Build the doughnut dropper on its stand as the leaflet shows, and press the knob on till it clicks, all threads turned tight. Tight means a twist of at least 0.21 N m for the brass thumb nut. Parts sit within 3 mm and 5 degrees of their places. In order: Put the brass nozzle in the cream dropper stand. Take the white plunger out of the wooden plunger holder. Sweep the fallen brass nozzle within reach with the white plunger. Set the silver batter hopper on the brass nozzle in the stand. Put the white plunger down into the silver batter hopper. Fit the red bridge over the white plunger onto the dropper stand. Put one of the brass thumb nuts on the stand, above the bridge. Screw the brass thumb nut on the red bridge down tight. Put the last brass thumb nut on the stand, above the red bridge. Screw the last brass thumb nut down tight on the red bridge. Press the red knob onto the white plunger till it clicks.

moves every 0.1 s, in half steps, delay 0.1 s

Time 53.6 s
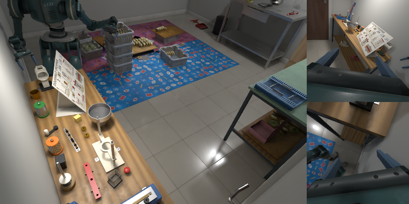C542 R272737587532592477460491409110e221723657 L420690650492528404401486504110e364704734

hold
B500501500
B498503499
B497507499
B495511498
B494514498
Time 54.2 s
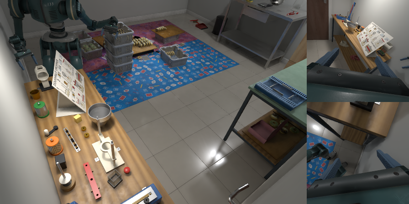C542 R274737588532592477460491409110e224723658 L422690650492528404401486505110e367704735

B492517497
B491520496
B489524495
B488527495
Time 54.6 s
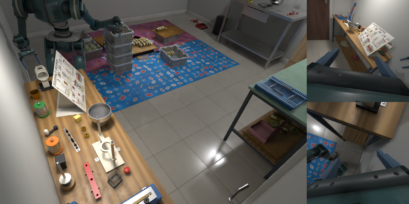C542 R279737592532592477459491409110e229723662 L428690653491528404401486505110e373703738

B487529495
B486531494
B485533494
B484536493
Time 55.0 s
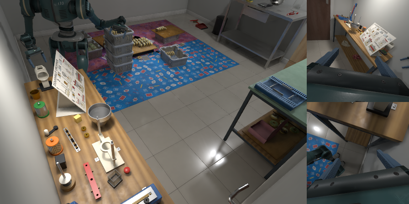C542 R290737599531592476457491410110e243723672 L440690658489528405401486507110e389703745

B484537493
B483538493
B482539493
B482540493
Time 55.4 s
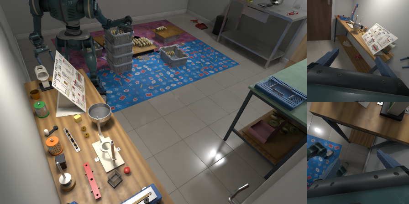C542 R303737608531592476456491411110e258723682 L455690664487528405401486509110e405703752

B482540493
B482540493
B482540492
B482539492
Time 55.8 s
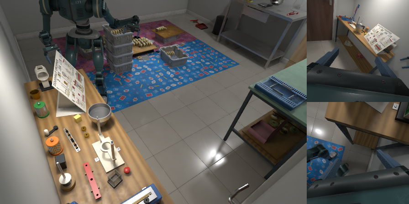C542 R316737616530592475454491412110e270723689 L468690669485528405402486511110e418703757

B483538493
B483537494
B484536494
B485534493
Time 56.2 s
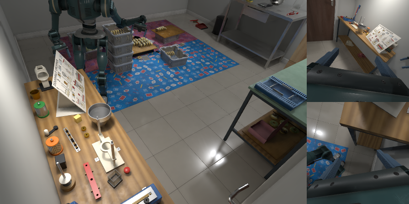C542 R332737626530592474452491413110e290723701 L485690675483528405402486513110e439703765

B486532494
B487530494
B488527495
B489524496
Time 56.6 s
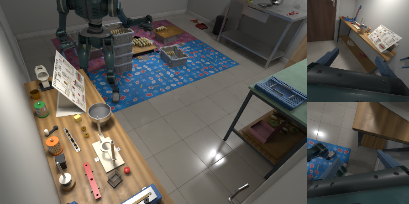C542 R343737632529592474450491414110e302723708 L498690679481528406402486515110e452703769

B490521496
B491518497
B493515497
B495512498
